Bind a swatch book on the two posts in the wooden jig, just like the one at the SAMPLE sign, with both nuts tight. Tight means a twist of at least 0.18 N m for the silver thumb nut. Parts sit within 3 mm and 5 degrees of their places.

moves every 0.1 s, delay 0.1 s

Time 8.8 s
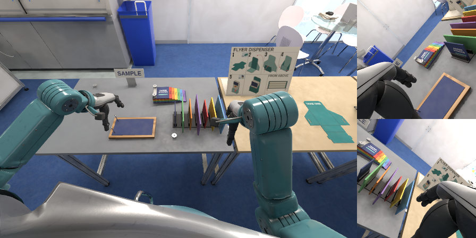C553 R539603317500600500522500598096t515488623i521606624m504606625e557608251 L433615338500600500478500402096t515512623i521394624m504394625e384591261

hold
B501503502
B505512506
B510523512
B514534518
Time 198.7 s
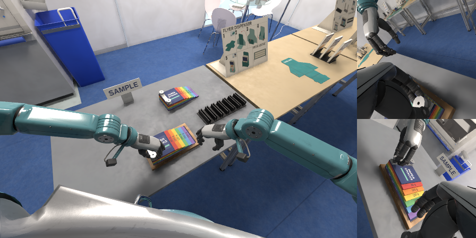C553 R525633315500600500415500552039t515520624i521574626m504574625e602583258 L471641309500600500401500489018t515470624i521439625m504437625e385558295

L500500502501531500500e514500512
L500500502500536500500e513514507
L500500501500547500500
L500500501500557500500
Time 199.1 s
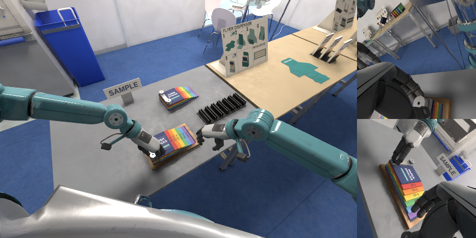C553 R525633315500600500415500552039t515520624i521574626m504574625e602583258 L470641309500600500406500535018t516470624i521438625m504437625e391557301

L501500501499561500500
L501500501499557500500t500490497i499506498m500504498e546504523
L501500501500546500500t500498500i500501500m500501500
L501500500500527500500t500501500i500499500m500499500
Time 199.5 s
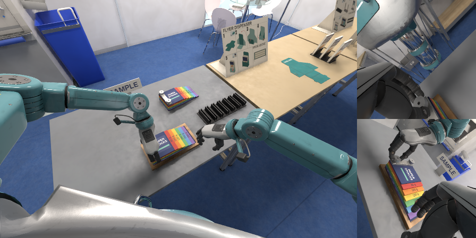C553 R525633315500600500415500552039t515520624i521574626m504574625e602583258 L470641309500600500462501593018t516471624i521438625m504438625e407561309

L501500500500500501500t499501500i500499500m500498500
L501500500500475501500t499501500i500498500m500497500
L501500499500455500500t499502500i500498500m500497500e464497484
L500500499500444500500t499504500i500496500m500496500
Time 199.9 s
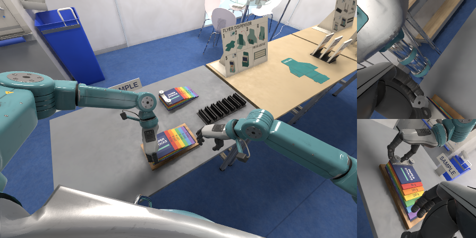C553 R525633315500600500415500552039t515520624i521574626m504574625e602583258 L470642309500600500468500595022t516473624i521436625m504436625e408562310

L499500500500441500500
L500500500500444500500m500497500e463490477
L500500500500453499500t500500499i500498500
L501499500501461499500t500499500
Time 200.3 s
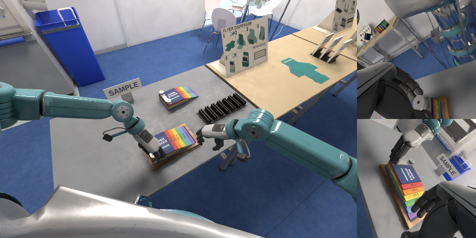C553 R525633315499600500415500552039t515520624i521574626m504574625e602583258 L470642309499600500409499542030t516477625i521432625m504432625e392559301

L501499498500465499500e482507481
L502499498500464499500e482523472
L500501499500462500500e484530468
L499500501500460500500
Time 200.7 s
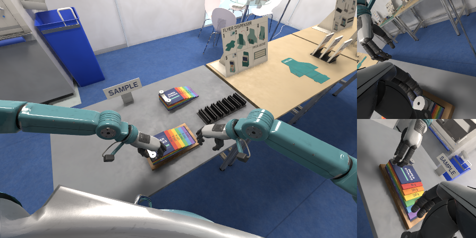C553 R525633315499600500415500552039t515520624i521574626m504574625e602583258 L471641308500600500401500488030t516476624i521431625m504431625e384562292

L499500501500456500500
L500500502501450500500
L501500502501444500500t499495500i500505500m500505500
L501500502501440500500e531548492
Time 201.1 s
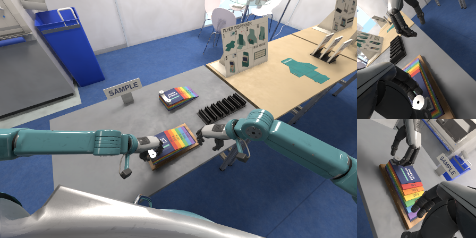C553 R525633315499600500415500552039t515520624i521574626m504574625e602583258 L471642309500600499427499432030t516476624i521431625m504431625e383574282

L500500501501444501500t500495500i500506500m500505500
L500500500501455501500t500499500i500501500m500501500
L500501499500476501500t501492498i499504498m500501499
L500501499500503501500t502485495i499508497m500503498
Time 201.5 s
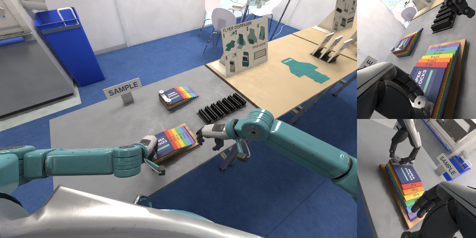C553 R525632315500600500415500552039t515520624i521574626m504574625e602583258 L471641309501600500496500400022t514472625i521435626m504436625e395592279

L499501500500528502500t502482494i499511496m500505498
L499501500500547501500e465459508
L499500500500557500500i500512497m501505499
L499500499499558500500
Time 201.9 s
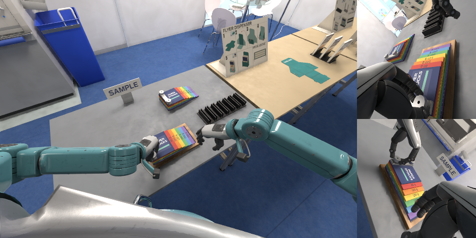C553 R525632315500600500415500552039t515520624i521574626m504574625e602583258 L471641309500600500465500406019t515470624i521436625m504437624e389585280

L500501499499555500500
L500500500499548499500
L500500500499541499500
L500500500500538500500e509474526
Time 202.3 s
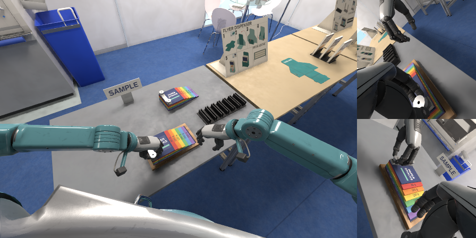C553 R525633315500600500415500552039t515520624i521574626m504574625e602583258 L471641309500600500409500458019t515470624i521436625m505437625e382569285

L500500500500537500500
L499501501500536500500
L500500501499536500500
L500500500500543501500
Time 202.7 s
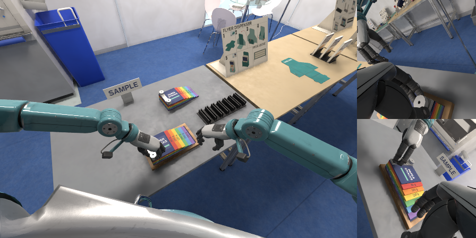C553 R525633315500600500415500552039t515520624i521574626m504574625e602583258 L470641309500600500401500511019t515470624i522436625m505437625e386560295

L500501500500553501500
L500500500499560500500
L500500500499562500500
L500500500500554501500t500492498i499505498m500502499
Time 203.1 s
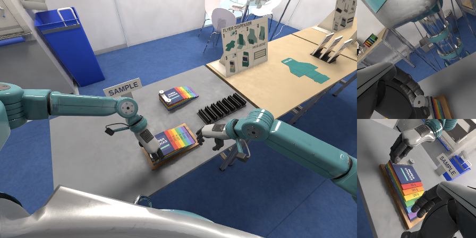C553 R525632315500600500415500552039t515520624i521574626m504574625e602583258 L470641309501600500433500574019t516470624i522436625m505437625e398563304

L500500499500542501500t500501500i500499500m500499500
L500500499500519501500
L500500499500492501500t500501500i500498500m500498500
L500501499500468501500t500501500i500498500m500497500e475498489
